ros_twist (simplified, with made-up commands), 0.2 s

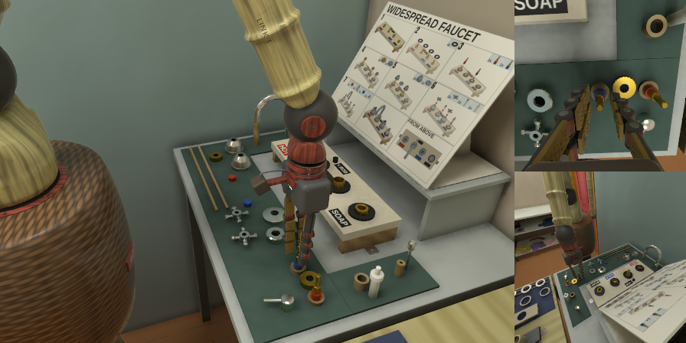R 529 -48 55, -1 0 -100, 23 -97 0, 28. Camera 398 -597 599, 8 83 -55, 100 -10 -1

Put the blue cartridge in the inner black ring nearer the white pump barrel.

twist: {linear: {x: -0.001, y: 0.000, z: -0.040}, angular: {x: 0.00, y: 0.03, z: 0.00}}
gripper: {position: 0.009}
